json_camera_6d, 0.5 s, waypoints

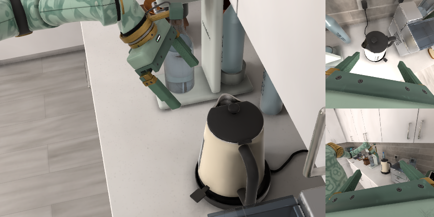R -243 268 442, 50 -62 60, 86 26 -44, 110. L 39 -54 947, 61 65 45, -33 72 -61, 110. Camera 997, -6 -66 -75
{"right": {"position": [-0.243, 0.268, 0.442], "rotation": [-0.122, -0.738, -0.663, 0.858, 0.258, -0.445], "gripper": 0.110}, "left": {"position": [0.039, -0.054, 0.947], "rotation": [0.721, -0.224, -0.656, -0.328, 0.724, -0.607], "gripper": 0.110}}

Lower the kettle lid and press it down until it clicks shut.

{"done": true}
